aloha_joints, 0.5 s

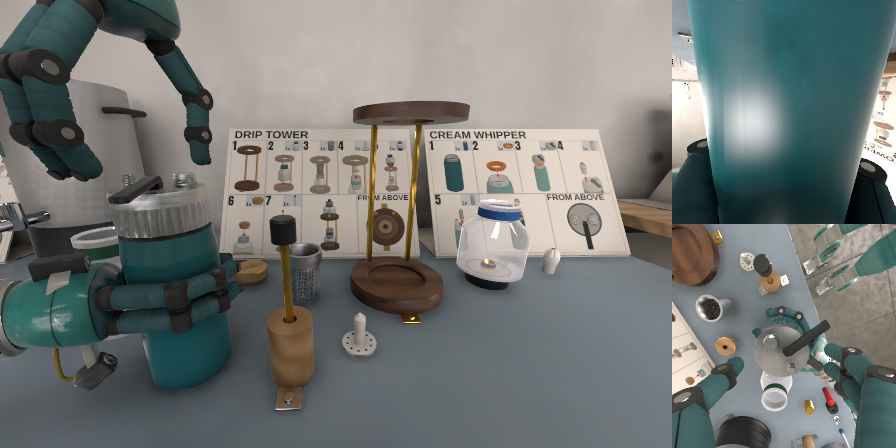R joints 115 21 -63 82 93 -102 -66, 440 100 223, 1 0 -100, -88 48 -1, 88, tips 0 -53 145, 12 52 147, -12 52 147. L joints 88 68 -113 112 74 45 -98, 459 61 100, 37 -93 -1, 93 37 1, 33, tips 0 27 144, 12 -24 145, -12 -22 144. Torso joints 429. Base. Head -10 17. Camera 194 -16 229, 94 -17 -30, -17 -98 0
[1.544, 1.192, -1.976, 1.963, 1.295, 0.783, -1.703, 0.26, 0.000, 0.027, 0.144, 0.012, -0.024, 0.145, -0.012, -0.022, 0.144, 2.014, 0.375, -1.104, 1.427, 1.630, -1.777, -1.148, 0.70, 0.000, -0.053, 0.145, 0.012, 0.052, 0.147, -0.012, 0.052, 0.147, 0.429, 0.000, 0.000, 0.000, -0.176, 0.301]

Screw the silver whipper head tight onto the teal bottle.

[1.548, 1.196, -1.975, 1.967, 1.295, 0.781, -1.703, 0.14, 0.000, 0.003, 0.135, 0.012, -0.016, 0.144, -0.012, -0.013, 0.143, 2.043, 0.389, -1.141, 1.426, 1.659, -1.752, -2.300, 0.70, 0.000, -0.053, 0.145, 0.012, 0.052, 0.147, -0.012, 0.052, 0.147, 0.428, 0.000, 0.000, 0.000, -0.177, 0.301]
